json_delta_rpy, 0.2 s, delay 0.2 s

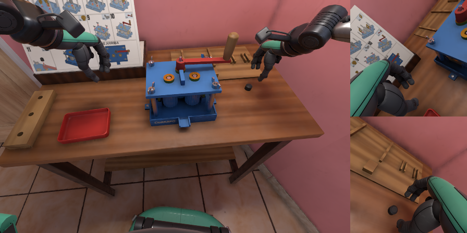R 608 -223 916, 2 1 -100, 100 7 2, 48, tips 15 16 124, 24 80 126, 6 78 125, -10 40 66, -21 39 60. L 463 258 993, 0 0 -100, -99 17 0, 26, tips 15 -26 125, 23 -68 126, 7 -67 125, -10 -40 66, -21 -39 60. Base. Head 6 46. Camera 141 9 1266, 58 8 -81, 11 -99 -2

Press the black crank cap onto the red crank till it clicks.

{"right": {"position": {"x": 1.6, "y": 0.4, "z": -11.4}, "grip": 0.42, "index": {"index_x": 0.0, "index_y": -5.1, "index_z": 0.0}, "middle": {"middle_x": 1.0, "middle_y": -0.3, "middle_z": 0.0}}}
